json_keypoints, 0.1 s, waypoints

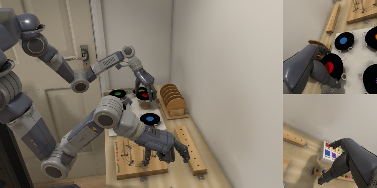R 539 -337 177, 20 -5 -98, 95 -22 21, 96, tips 16 -12 123, 24 104 125, 6 106 125, -10 40 66, -21 39 60. L 561 200 87, 0 0 -100, -63 78 0, 93, tips 15 8 124, 24 -99 125, 6 -102 125, -10 -42 58, -21 -40 53. Base. Camera 402 -830 704, 12 86 -50, 99 -15 -3
{"right": {"points": [514.6, -331.6, 294.9, 483.4, -324.4, 165.5, 593.9, -350.5, 189.4], "thumb": [15.6, -11.8, 123.2], "index": [23.7, 103.8, 125.0], "middle": [6.2, 106.0, 125.2], "ring": [-9.5, 40.0, 66.5], "little": [-20.9, 39.0, 59.6]}, "left": {"points": [560.5, 199.6, 206.9, 525.2, 243.6, 86.8, 596.3, 155.6, 86.9], "thumb": [15.2, 7.6, 124.2], "index": [23.8, -98.6, 125.4], "middle": [5.9, -102.4, 125.4], "ring": [-9.6, -42.2, 58.4], "little": [-21.5, -40.5, 53.1]}, "base": [0.0, 0.0, 0.000]}

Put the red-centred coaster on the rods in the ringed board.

{"right": {"points": [514.9, -332.5, 294.9, 483.4, -324.6, 165.7, 594.0, -350.4, 189.1], "thumb": [15.3, -11.5, 123.5], "index": [23.9, 105.6, 124.7], "middle": [6.2, 106.2, 125.1], "little": [-20.9, 38.6, 59.8]}, "left": {"points": [556.8, 180.6, 256.8, 526.8, 218.0, 136.3, 588.6, 141.6, 137.4], "thumb": [15.1, -0.7, 125.9], "index": [23.6, -94.7, 126.2], "middle": [5.9, -98.3, 126.0], "ring": [-9.7, -42.4, 58.3], "little": [-21.2, -40.5, 53.1]}, "base": [0.0, 0.4, 0.000]}
